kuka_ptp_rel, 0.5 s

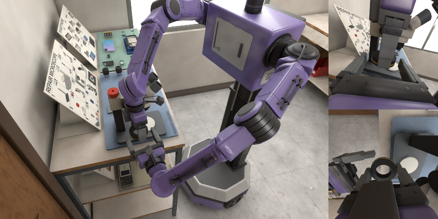R joints 112 -15 37 55 -11 -75 69, 566 52 971, 0 0 -100, -7 -100 0, 71. L joints 85 25 40 56 71 -93 73, 568 76 962, -7 -100 0, -100 7 0, 90. Torso joints 813. Base. Camera 739 575 1607, -34 -63 -70, -88 48 0

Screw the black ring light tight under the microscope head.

R: GRIP(66.8)
L: PTP_REL {A1 0.24, A2 -0.97, A3 0.17, A4 0.69, A5 -0.14, A6 1.79, A7 -0.50}
